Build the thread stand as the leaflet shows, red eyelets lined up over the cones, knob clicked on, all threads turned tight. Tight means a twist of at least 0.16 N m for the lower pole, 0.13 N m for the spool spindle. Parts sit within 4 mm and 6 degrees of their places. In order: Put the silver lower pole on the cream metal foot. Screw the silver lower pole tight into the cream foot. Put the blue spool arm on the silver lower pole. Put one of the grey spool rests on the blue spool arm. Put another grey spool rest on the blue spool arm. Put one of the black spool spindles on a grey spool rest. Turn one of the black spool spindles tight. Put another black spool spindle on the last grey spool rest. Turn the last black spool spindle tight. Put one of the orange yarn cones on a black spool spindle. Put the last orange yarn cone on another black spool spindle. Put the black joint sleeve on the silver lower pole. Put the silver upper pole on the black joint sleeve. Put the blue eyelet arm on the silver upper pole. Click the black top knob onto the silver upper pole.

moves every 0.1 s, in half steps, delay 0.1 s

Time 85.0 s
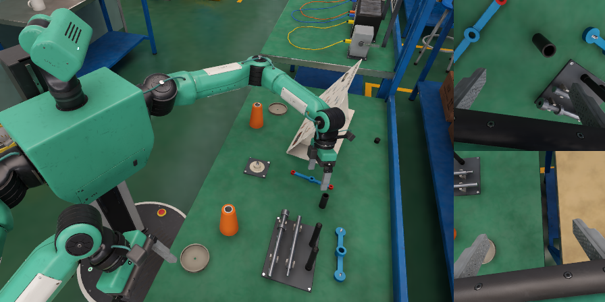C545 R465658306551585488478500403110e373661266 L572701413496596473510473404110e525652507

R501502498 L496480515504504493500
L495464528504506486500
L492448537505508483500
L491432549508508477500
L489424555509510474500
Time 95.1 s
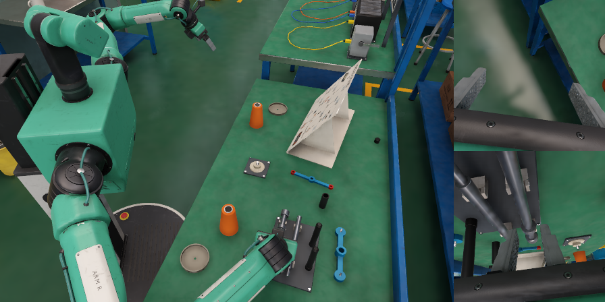C545 R535713363520577561405500532029e453660271 L473659578543585531558500419110e361632576

R505520505
R506522510500502500500
R506524514
R506524516
R505524518
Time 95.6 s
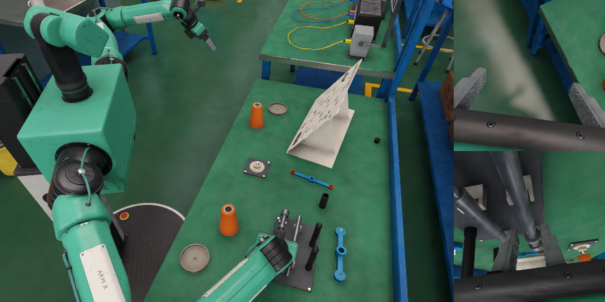C545 R538719367521577561406500533029e456664274 L473659578543585531558500419110e361632576

R504520516
R503516513
R502510509
R502506507
hold
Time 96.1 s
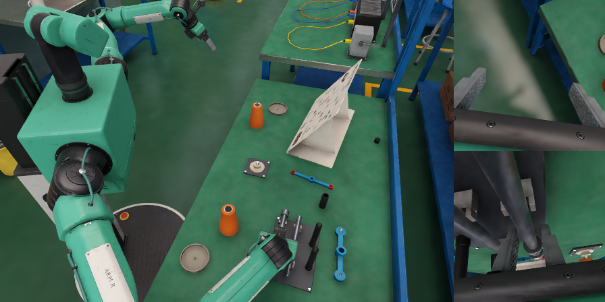C545 R539724370521577560406500533029e458666276 L473659578543585531558500419110e361632576

R498500499
hold
hold
R498500499500502500471
hold
hold
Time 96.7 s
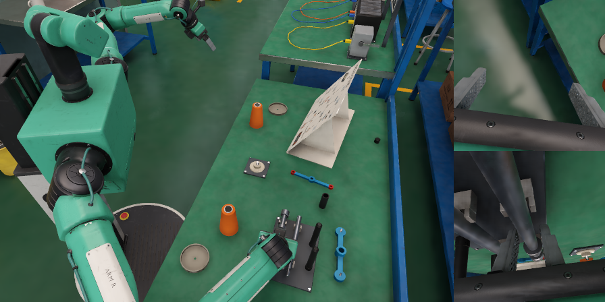C545 R539724370522577560406500534016e458666276 L473659578543585531558500419110e361632576

R500500500502500499500
hold
hold
R500500500500500500500
hold
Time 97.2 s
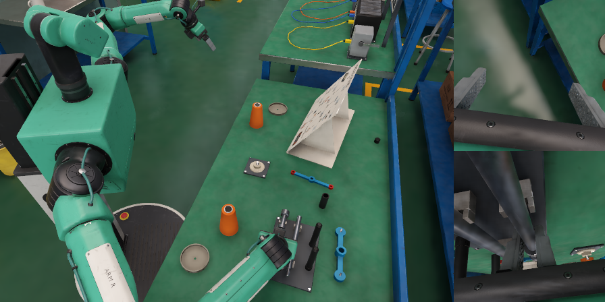C545 R539724370522577560406500534015e458666276 L473659578543585531558500419110e361632576

hold
R498490499
R498480499
R497466503499498496500
R495456509496492493500
